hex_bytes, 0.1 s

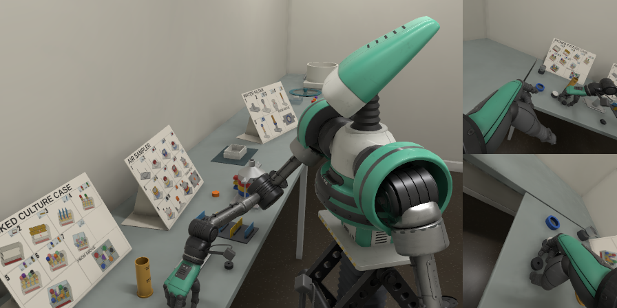R -126 812 921, 2 100 1, -58 2 -81, 24, tips 15 20 124, 15 74 125, 6 43 75, -10 40 66, -21 39 60. L 20 646 688, -13 57 81, 99 1 16, 68, tips 15 9 124, 15 -103 125, 6 -44 74, -10 -40 66, -21 -39 60. Base. Camera 828, 0 36 93, 100 1 0

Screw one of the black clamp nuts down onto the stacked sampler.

800800800800800800D1080080D8008007F38008008008008008008008008008008008008008008008004BD800800800800800800800800800800800800800800800800800800
